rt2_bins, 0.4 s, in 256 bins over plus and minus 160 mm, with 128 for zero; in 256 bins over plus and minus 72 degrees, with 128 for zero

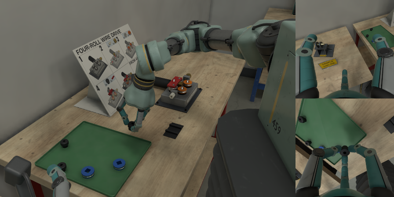R 398 -326 127, 23 -6 -97, -94 23 -24, 21, tips 0 -18 146, 16 9 145, -16 9 145. L 503 145 305, 69 -55 -47, -42 -84 35, 142, tips 0 82 147, 71 -41 147, -71 -41 147. Base. Camera 319 345 624, 4 -86 -51, -100 -5 0

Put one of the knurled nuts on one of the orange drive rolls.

0 89 46 128 117 125 122 244 128 129 127 127 127 128 129 127 127 128 128 128 128 128 128 0 128 128 128 128 128 128 128 128 128 128 128 128
